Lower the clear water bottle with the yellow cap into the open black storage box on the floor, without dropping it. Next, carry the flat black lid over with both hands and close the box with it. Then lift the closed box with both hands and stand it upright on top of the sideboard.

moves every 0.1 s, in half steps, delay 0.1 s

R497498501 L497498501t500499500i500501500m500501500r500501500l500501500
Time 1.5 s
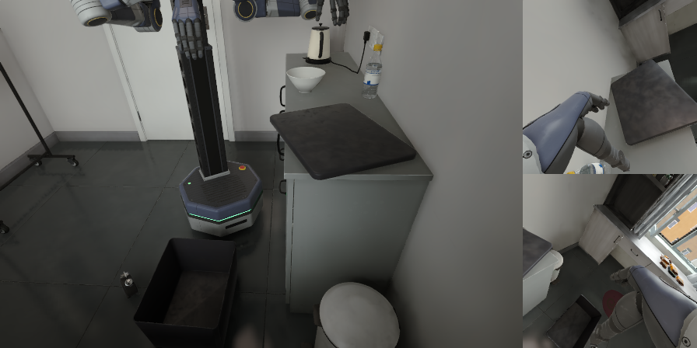C538 R449555468504600498513497401096t515488623i521606624m504606625r487607622l472604602e367526491 L555549536500600500458500591096t515512623i521394624m504394625r487393622l472396602e550545621

L500500504498496499500t500497501r500503500l500502501
L502504508496490500500t500490503i500505502m500504501
R496500502 L507508511496484500500t500499500i500501500m500502500
L513512514494480499500l500501501
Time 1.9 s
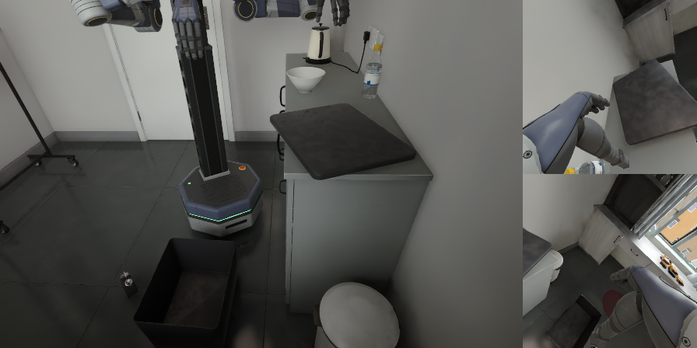C538 R449555467504600498513497401096t515488623i521606624m504606625r487607622l472604602e367526491 L556550537500600498452502588093t515506625i521398625m504397626r488396622l472397603e550547623

L515516518491476500500t500504499i500499500
L516518521488470500500i500499500l500499500
L518520522488466500500
L519520522488466498500e489520528
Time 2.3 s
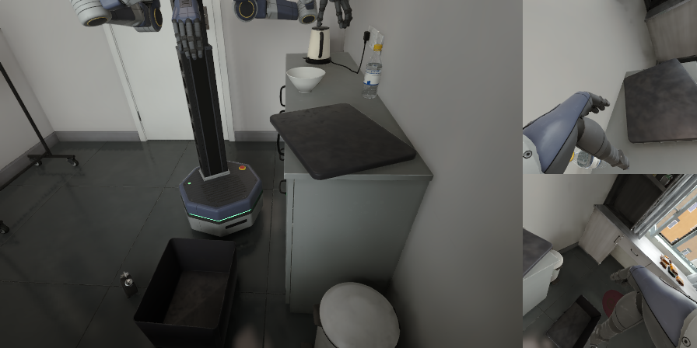C538 R449555468504600498513497401096t515488623i521606624m504606625r487607622l472604602e367526491 L560554541501599490434508574096t515510624i521398625m504396625r488396622l472398604e548552628

L519520522488466498500l500499500
L519520522489466499500
L519520522489466499500
L519522522488466500500
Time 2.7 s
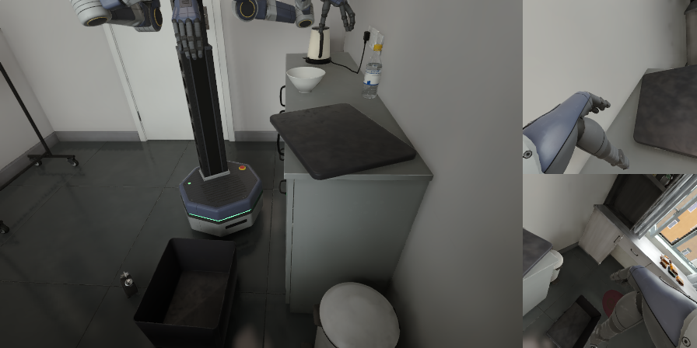C538 R449555468504600498513497401096t515488623i521606624m504606625r487607622l472604602e367526491 L565559545506598482417515553096t515510624i521399626m504396625r488396622l472397603e545557634

L519522522487464499500
L519520522488464498500e491518511
L519520522489466499500e492514509
L519520522488466500500e493518505
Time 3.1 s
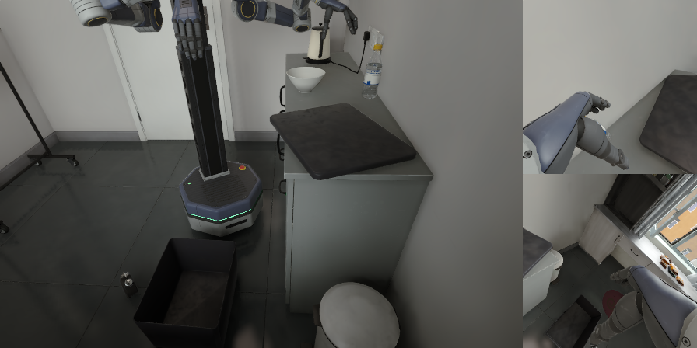C538 R449555468504600498513497401096t515488623i521606624m504606625r487607622l472604602e367526491 L571564550513596475406520527096t515510624i521399626m504396625r488396622l472397603e543562636

L519522520488466500500e494518503
L520522521489466499500e494520499
L519522522489466499500e493522496
L518520522488466498500e494520494
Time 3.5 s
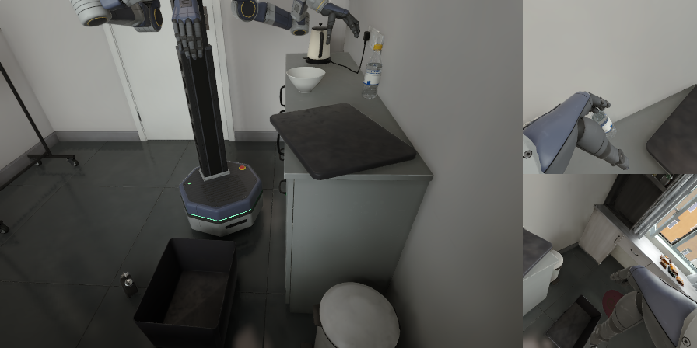C538 R449555467504600498513497401096t515488623i521606624m504606625r487607622l472604602e367526491 L576569554520593471402521500096t515510624i521399626m504396625r488396622l472397603e541567637

L518520522488464498500e497518494
L518522522488464500500
L520520521488466500500
L520520521488466500500
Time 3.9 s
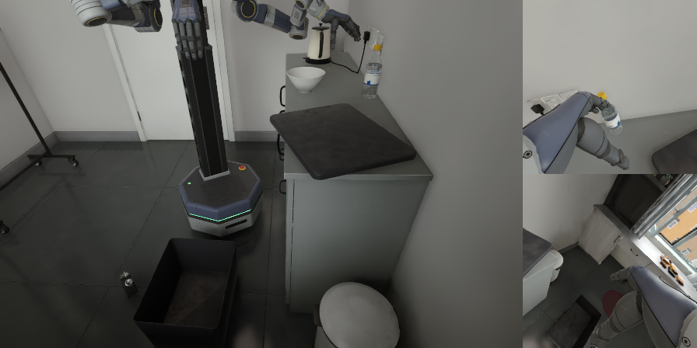C538 R449555467504600498513497401096t515488623i521606624m504606625r487607622l472604602e367526491 L581574558529590468406520471096t515510624i521399626m504396625r488396622l472397603e540572636

L519522520489466499500
L519522520489466499500e498516487
L519520520488464498500e499512486
L519520520487464499500e500514484
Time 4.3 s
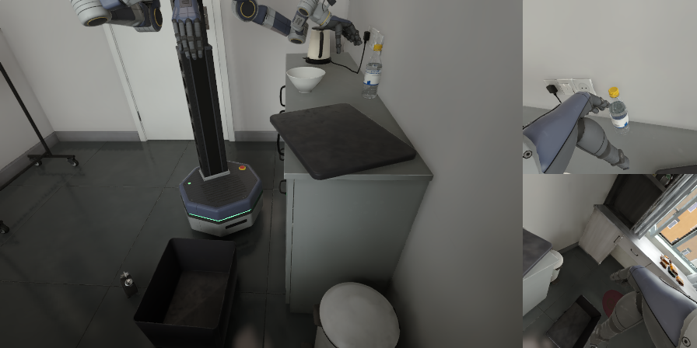C538 R449555468504600498513497401096t515488623i521606624m504606625r487607622l472604602e367526491 L586579563538587469418517446096t515510624i521399626m504396625r488396622l472397603e539576633

L519522520488466500500
L519522520489466499500
L519520520489466499500
L519520520488466500500
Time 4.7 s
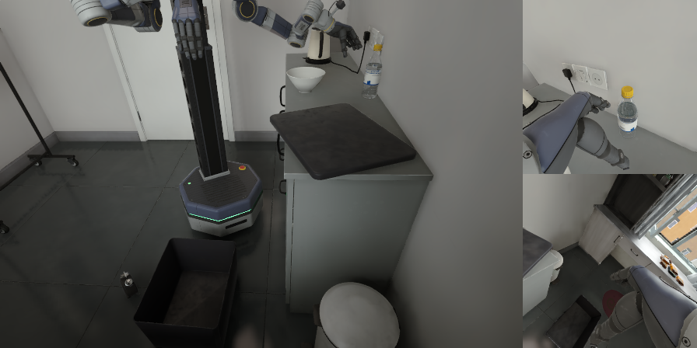C538 R449555467504600498513497401096t515488623i521606624m504606625r487607622l472604602e367526491 L591584567546584473435511425096t515510624i521399626m504396625r488396622l472397603e538579629

L519520520487466499500
L517520519488468498500e501508482
L516518516489470499500
L514514515491474500500
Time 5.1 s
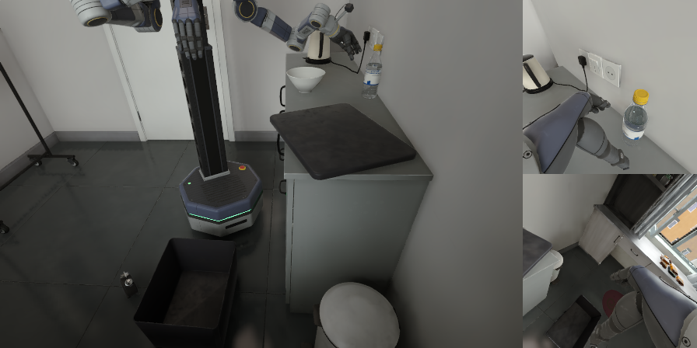C538 R449555468504600498513497401096t515488623i521606624m504606625r487607622l472604602e367526491 L596588571553582477456504410096t515510624i521399626m504396625r488396622l472397603e538582625

L509510512494480499500
L507508508496486500500
L503504506497492501500
L500500504500496500500
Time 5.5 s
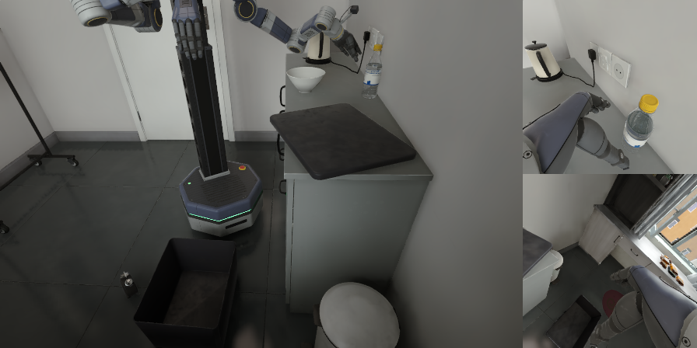C538 R449555467504600498513497401096t515488623i521606624m504606625r487607622l472604602e367526491 L599591573555581480467500406096t515510624i521399626m504396625r488396622l472397603e538583623

hold
L497498501
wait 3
L496496502
hold
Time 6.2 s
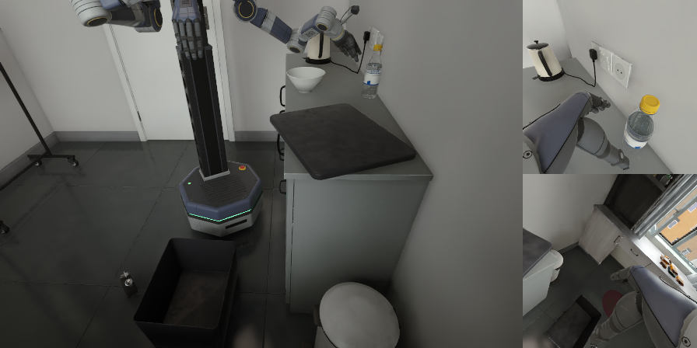C538 R449555467504600498513497401096t515488623i521606624m504606625r487607622l472604602e367526491 L599590573555581481467500406096t515510624i521399626m504396625r488396622l472397603e538583623

hold
L498500499t500498500m500501500r500501500l500499499
L508506498t500496501r500503500l500502501
L522516494t500491502i500502500m500502500
L534522489t500497501i500498500m500501500
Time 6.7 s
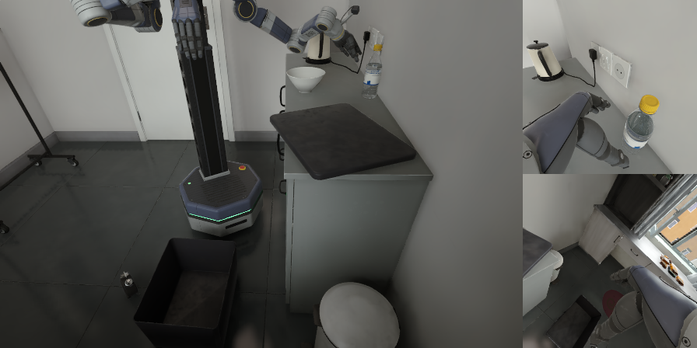C538 R449555468504600498513497401096t515488623i521606624m504606625r487607622l472604602e367526491 L600592573555581481467500405094t515507624i521399626m504397625r488398622l472398603e538583622

L542526487t500493501i500501500m500502500
L544524488t500504499i500497499l500499499e509490484
L542520487t500499500l500500501e509488484
L536514488t500506499i500499500l501502501e508490482
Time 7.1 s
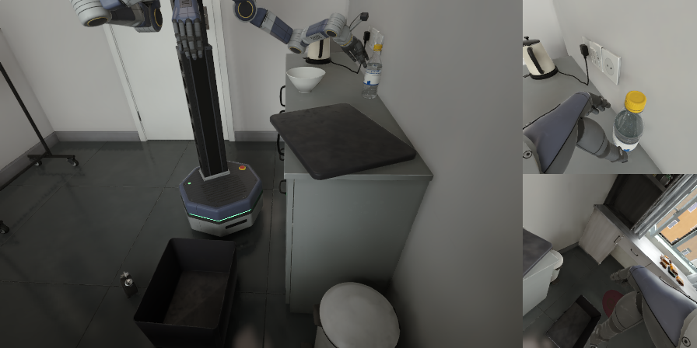C538 R449555467504600498513497401096t515488623i521606624m504606625r487607622l472604602e367526491 L610597569555581481467500405089t515503625i521400626m504399625r488399622l472399604e540582618

L531510490t500503499e508492482
L523506492498500499500i500501500e506492485
L516504495
L508500498l500499500
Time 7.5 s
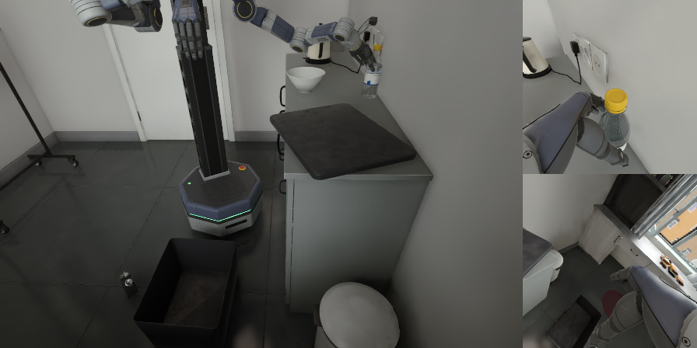C538 R449555467504600498513497401096t515488623i521606624m504606625r487607622l472604602e367526491 L617600567555581481467500405092t515506624i521400626m504399625r488399622l473401605e541580615

L500498500
Ll499499500
hold
Lt500495500i500504500m500504500r500504500l500503501
Lt500494500m500505500r500505500l500504502
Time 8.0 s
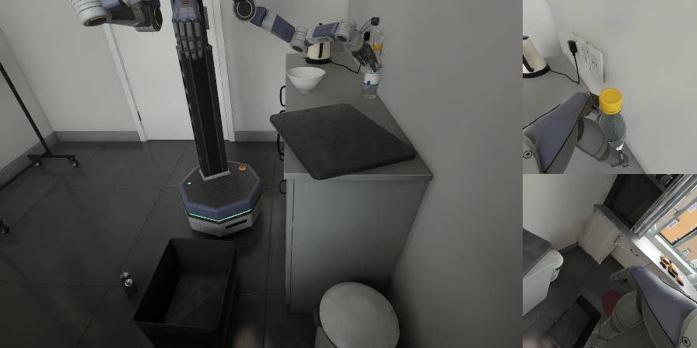C538 R449555468504600498513497401096t515488623i521606624m504606625r487607622l472604602e367526491 L618600567556581481467500405092t515507624i521400626m504399625r488399622l472400605e541580615

Lt500494500i500504500m500505500r500505500l500505502
Lt500495500i500504500m500505500r500505500l500505502
Lt500494500i500504500m500505500r500505500l500503501
Lt500494500i500504500m500505500r500505500l500506502
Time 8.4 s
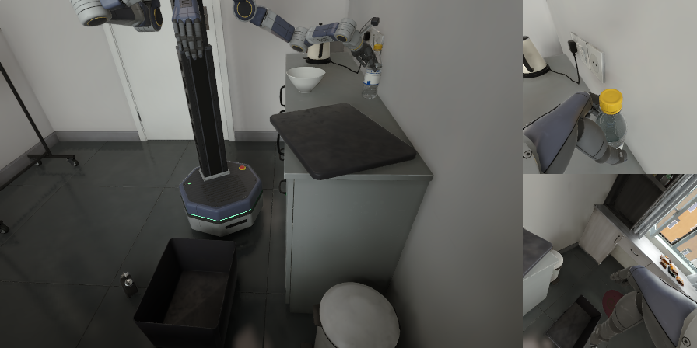C538 R449555468504600498513497401096t515488623i521606624m504606625r487607622l472604602e367526491 L618600567556581481467500405078t515499624i521406626m504406625r488406621l472407608e541580615

Lt500494500i500504500m500505500r500505500l500508501
Lt500495500i500504500m500505500r500505500l500508501
Lt500495500i500504500m500505500r500505500l500505500
Lt500495500i500504500m500501500r500505500l500505500
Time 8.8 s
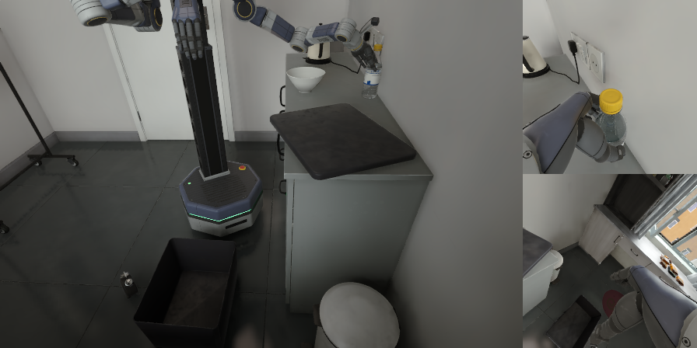C538 R449555468504600498513497401096t515488623i521606624m504606625r487607622l472604602e367526491 L618600567556581481467500405066t515492624i521411626m504411625r488412621l472416609e541580615

Lt500495500i500504500m500499500r500505500l500505500
Lt499500500i500504500m500499500r500505500l500505500
Lt500497500i500501500m500502500r500501500l500495500
Lt501488499i500505500m500504500
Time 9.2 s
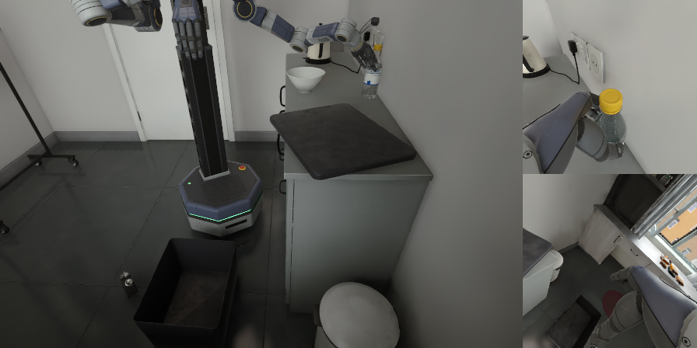C538 R449555468504600498513497401096t515488623i521606624m504606625r487607622l472604602e367526491 L618600567556581481467500405063t515490624i521413626m504411625r488417622l472422609e541580615

Lt501479498i500509500m500506500
Lt501478497i500511499m500507499
Lt501478497i500513499m500509499r500503500l500502500
Li500513499r500504500
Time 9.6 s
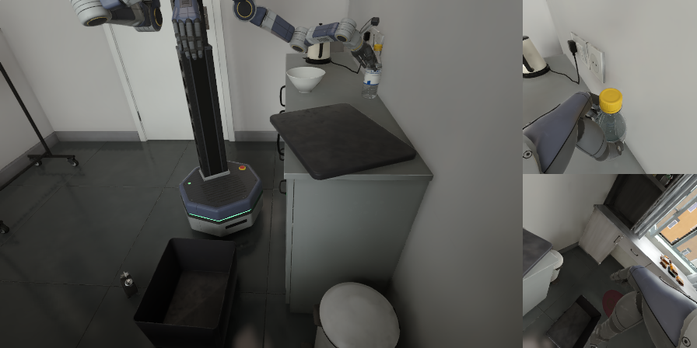C538 R449555467504600498513497401096t515488623i521606624m504606625r487607622l472604602e367526491 L617600567556581481467500406058t515486624i521414625m504412625r488416621l472415609e541580615

Li500513499m500509499r500503500l500502500
Lr500503500
hold
R497500501 L497494501
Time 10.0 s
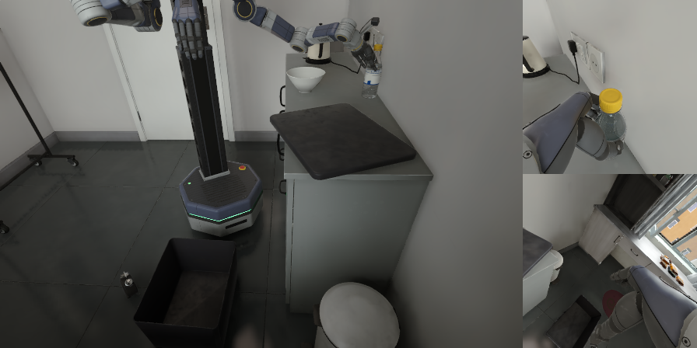C538 R449555468504600498513497401096t515488623i521606624m504606625r487607622l472604602e367526491 L618600567556581481467500405055t516485624i521416625m504414625r488419622l472417609e541580615

R495510504 L495480502
R492524507503502499500 L490460501
R486534508504502500500 L485440498501502498500
R485540510504502500500 L476430493500506500500
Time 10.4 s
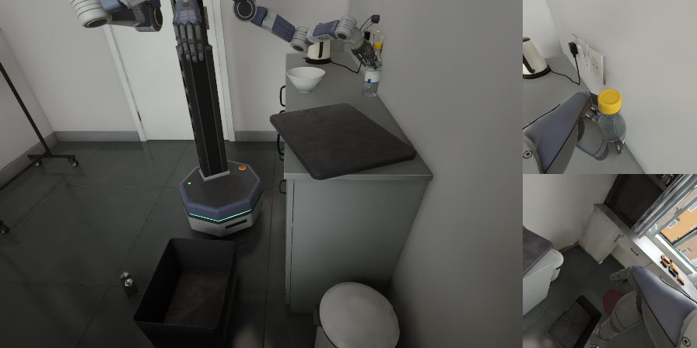C538 R449558468504600499512499401096t515488623i521606624m504606625r487607622l472604602e366529491 L617595567555581481467500406055t515485624i521416625m504415625r488419622l472417609e542578615

R484548512504504500500 L452442480500516500500e508486507
R483556513506504501500e489528499 L429464462500526500500e499500511
R482566515507504499500e485532498 L416484450500532500500e492514507
R482572515507504499500e484536500 L411494445500536500500e489518503
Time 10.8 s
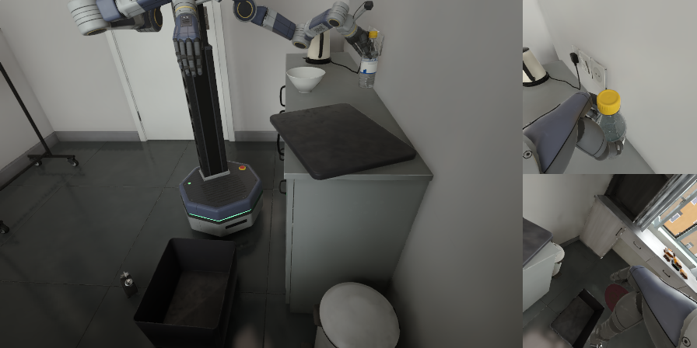C538 R446570471503600503510503400096t515488623i521606624m504606625r487607622l472604602e363535490 L605586560552581473454500411055t515485624i521416625m504415625r488419622l472417609e542578617

R479574516509504500500e486540501 L409498446500536500500e490520501
R479574516509504500500e485540503 L410498447500536500500e492516498
R481574517507504499500 L411498445500536500500e495512493
R481574517506504501500 L411498445500536500500e495512488
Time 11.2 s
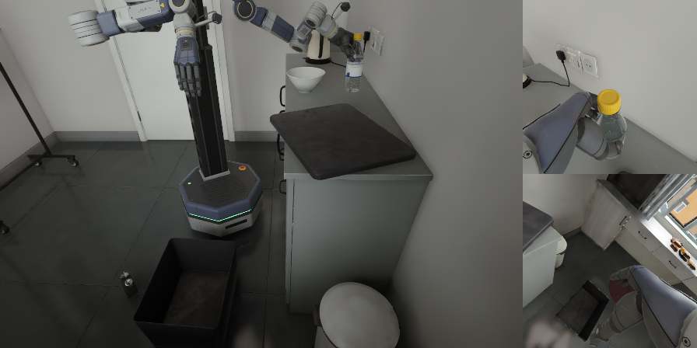C538 R442587474503600509506509401096t515488623i521606624m504606625r487607622l472604602e359544491 L586586547543581460431500428055t515485624i521416625m504415625r488419622l472417609e540582617

R480574519508504502500 L411498445500536500500e497510485
R480574519509504500500 L412498444500538500500e498506478
R479574516507504499500 L412498444500538500500e499506477
R479574516507506499500 L411498445499536502500e501504470
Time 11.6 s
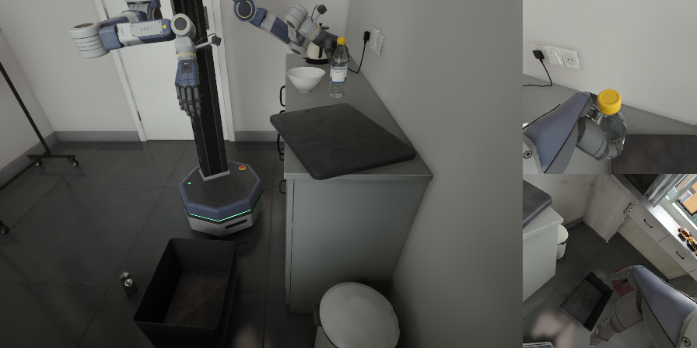C538 R438604478503599515503515401096t515488623i521606624m504606625r487607622l472604602e356553493 L566586534530581449413501450055t515485624i521416625m504415625r488419622l472417609e539583613

R481574517509506500500 L413498446500536500500e500502468
R481574517509504500500 L414498445500536500500t503480496r500503500e502500464
R481574517506504501500 L412498444500536500500e502498460
R481576517506504501500 L412498444500536500500e501498457
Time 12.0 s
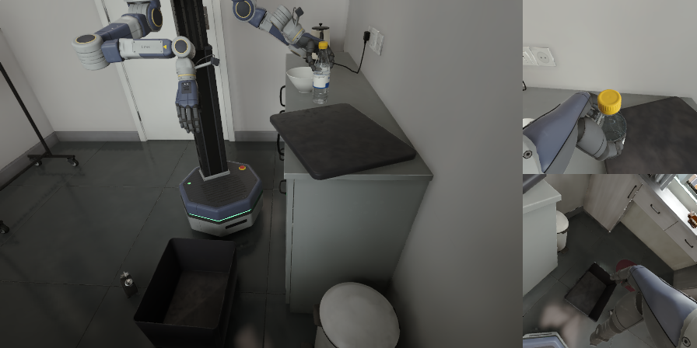C538 R434621482503598522499522402096t515488623i521606624m504606625r487607622l472604602e353562496 L546587521515581443403500475055t515485624i521416625m504415625r487419622l472417609e540584605

R481574517509504500500 L414496445500536500500e500498456
R481574517509506500500 L414498445499538502500e497494457
R481574517506506501500 L414498445499538502500e498492455
R481574517506504501500 L414498445500536500500e495492451
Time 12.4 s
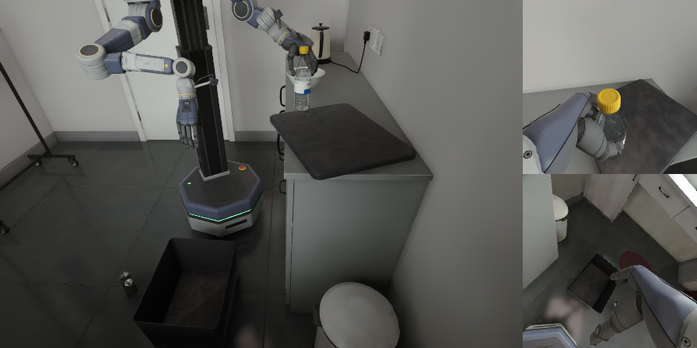C538 R431638486503596528496528404096t515488623i521606624m504606625r487607622l472604602e351570499 L526587508498581442400500504054t516485624i521416625m504415625r487420622l472417609e539582595

R482574515507504499500 L414498445498536499500e492492449
R484570516507504499500 L412498444498536499500t500480496e490490448
R484564516506504501500 L414498445500536500500e488490447
R486556513506504501500 L415496443500536500500e487488449
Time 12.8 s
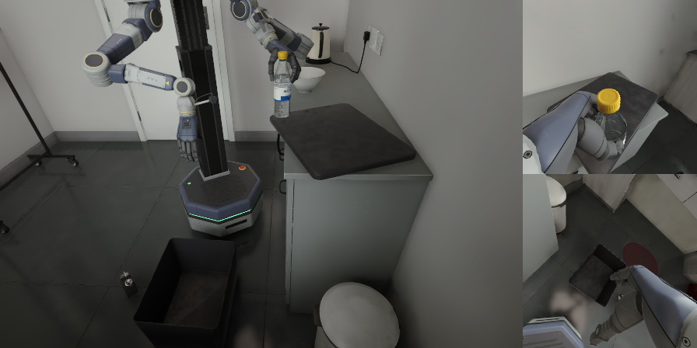C538 R427654489504594533493533406096t515488623i521606624m504606625r487607622l472604602e350577503 L506587495482581444405500531054t516485624i521416625m504415625r487420622l472417609e537580583

R489548512 L415498443499536502500e485488450
R490540510504502500500 L415498443499536502500e483486449
R491532508 L415496443498536499500e480486450
R493524508502502501500 L415496443498536499500e477482448
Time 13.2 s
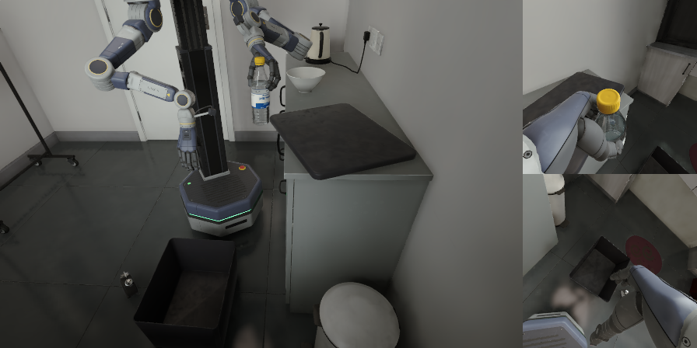C538 R425665492504593537491537408096t515488623i521606624m504606625r487607622l472604602e351581506 L487588482467581452417500556054t515485624i521416625m504415625r487420622l472417609e532577571

R495512504 L415498443500536500500e474484449
L417498444499536502500e470486451
L419496445499536502500e468482452
L422496447498534499500e464478450
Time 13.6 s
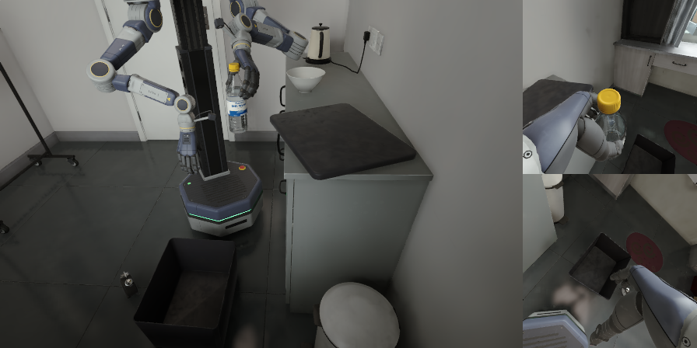C538 R424667492504593537490537408096t515488623i521606624m504606625r487607622l472604602e351581506 L467588469455581463436500577054t515485624i521416625m504415625r487420622l472417609e526573559

L433496453498528499500e468482459
L446496462499524502500e471482465
L458494472499518502500
L472494480497512501500
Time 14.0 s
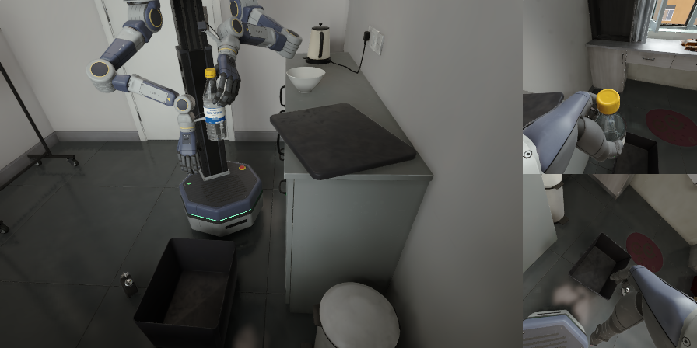C538 R424667492504593537490537408096t515488623i521606624m504606625r487607622l472604602e351582506 L452589460448581474454499589054t515485624i521416625m504415625r487420622l472417609e519569551

L486496492
L497496501500502500500
hold
L503496502
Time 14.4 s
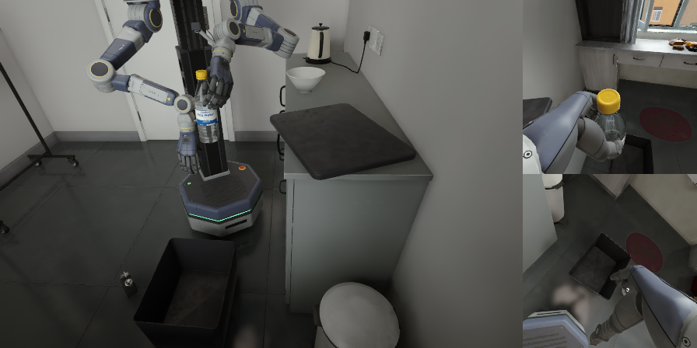C538 R424667492504593537490537408096t515488623i521606624m504606625r487607622l472604602e351582506 L449588457447581476458500591054t515485624i521416625m504415625r487420622l472417609e517569550

hold
hold
hold
L503496506
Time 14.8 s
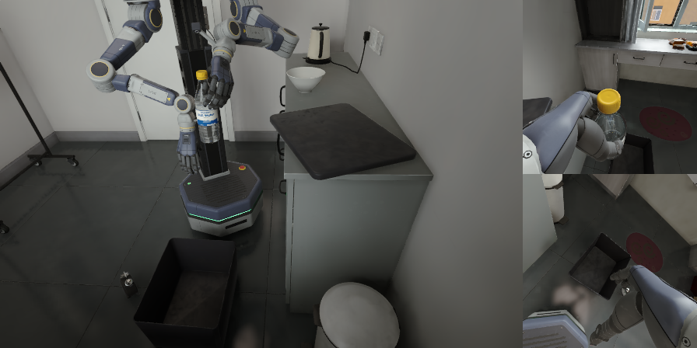C538 R424667492504593537490537408096t515488623i521606624m504606625r487607622l472604602e351582506 L449588457447581476458500591054t515485624i521416625m504415625r487420622l472417609e517569550

R500498504
hold
R501498503
hold
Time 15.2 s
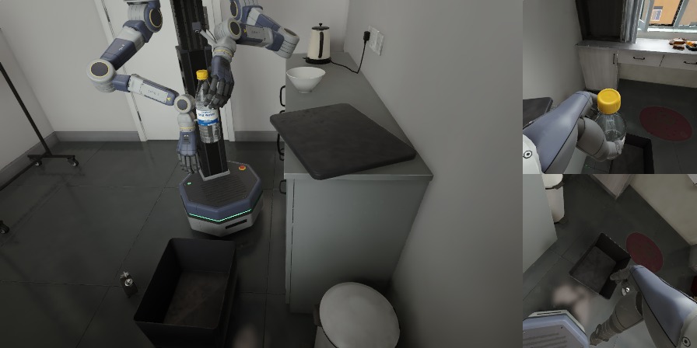C538 R424667492504593537490537408096t515488623i521606624m504606625r487607622l472604602e351582506 L450588458447581476458500591054t515485624i521416625m504415625r487420622l472417609e518569550

hold
R501498503 Le493512501
Le477538503
Le465554505
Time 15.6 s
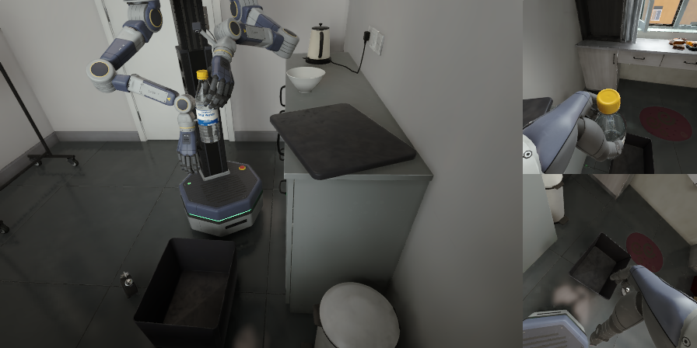C538 R424667492504593537490537408096t515488623i521606624m504606625r487607622l472604602e351582506 L450588457447581476458500591054t515485624i521416625m504415625r487420622l472417609e515573551

Le459556507
Le456550505
Le453546506
Le451542505
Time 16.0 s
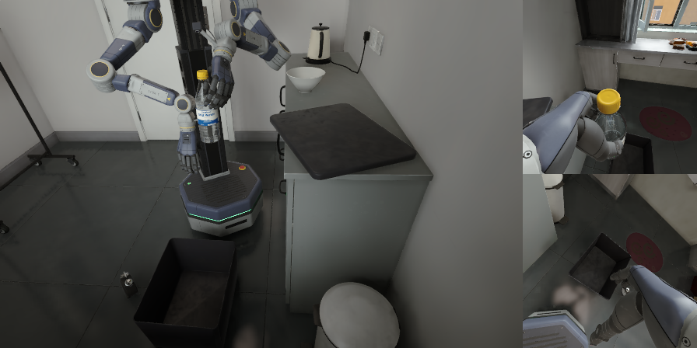C538 R424667492504593537490537408096t515488623i521606624m504606625r487607622l472604602e351582506 L450588458447581476458500591054t515485624i521416625m504415625r487420622l472417609e506585552

Le451536505
Le449532505
Le449528505
Le449524505
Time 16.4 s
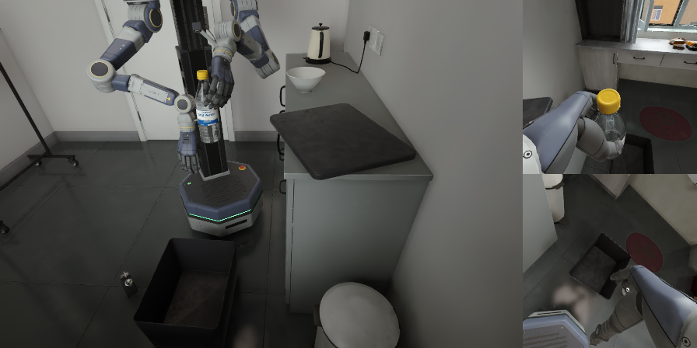C538 R424667492504593537490537408096t515488623i521606624m504606625r487607622l472604602e351582506 L450589458447581476458500591054t515485624i521416625m504415625r487420622l472417609e494592553

Le447520504
Le461514503
hold
hold
